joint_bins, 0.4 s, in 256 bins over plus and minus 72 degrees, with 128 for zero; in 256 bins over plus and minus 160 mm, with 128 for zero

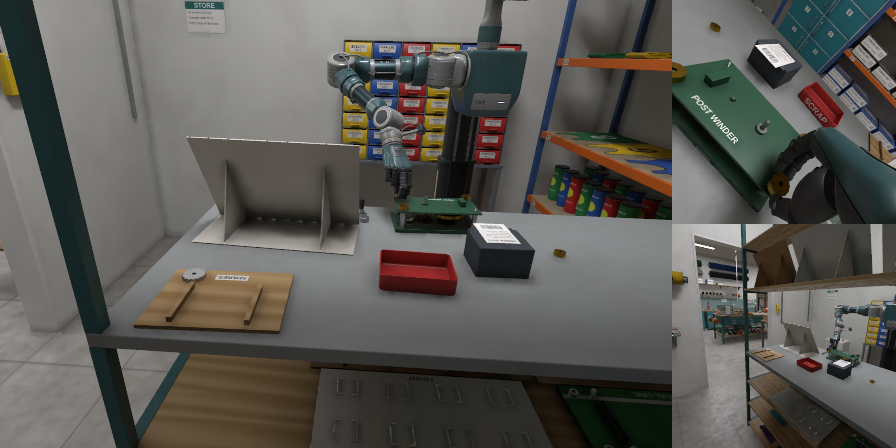R joints 81 95 -108 123 -128 34 -144, 412 -348 84, 0 -1 -100, 99 17 0, 22, tips 13 28 124, 24 65 125, 6 65 125, -11 43 56, -22 41 51. Torso joints 763. Base. Camera 1528 -601 455, -92 5 -39, 5 100 2

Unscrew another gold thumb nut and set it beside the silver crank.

126 117 127 139 93 172 211 82 129 122 128 128 132 128 128 133 128 127 127 131 128 128 128 128 128 128 128
